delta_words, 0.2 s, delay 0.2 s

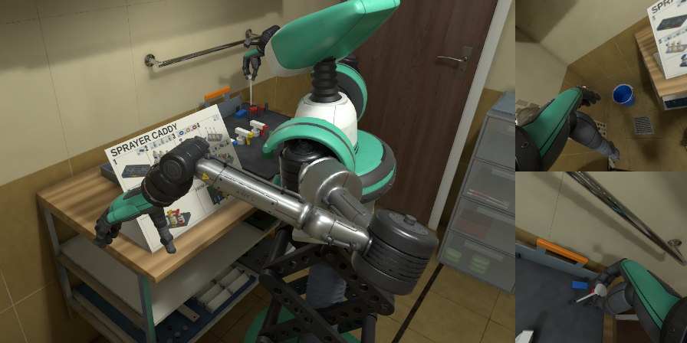R -4 587 1733, 1 100 0, -60 1 80, 13, tips 14 34 123, 24 61 125, 6 62 124, -10 42 56, -22 42 51. L -190 515 595, 1 100 0, 96 -1 -27, 96, tips 15 12 123, 21 -106 124, 4 -106 125, -12 -107 122, -28 -104 102. Base. Camera 797, 2 52 86, 100 -4 0

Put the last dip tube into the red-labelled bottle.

R left 18 down 4 near 17 tipaway 0 close 13t501511496i499493498m500495498r500500500l500500500
